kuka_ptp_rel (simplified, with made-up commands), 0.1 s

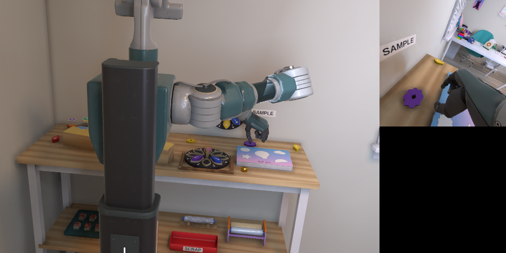R joints 102 55 -124 99 -126 87 -34, 565 -377 54, 26 -6 -96, -1 -100 6, 23, tips 15 20 124, 16 73 126, 6 44 74, -10 40 66, -22 39 59. Torso joints 635. Base. Camera -934 -203 639, 94 7 -34, 9 -99 5

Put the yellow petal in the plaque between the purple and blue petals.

PTP_REL {A1 0.35, A2 1.88, A3 -0.52, A4 -2.28, A5 -1.45, A6 -4.18, A7 -3.78}
GRIP(23.3)
SET_torso({t1 -1.0})
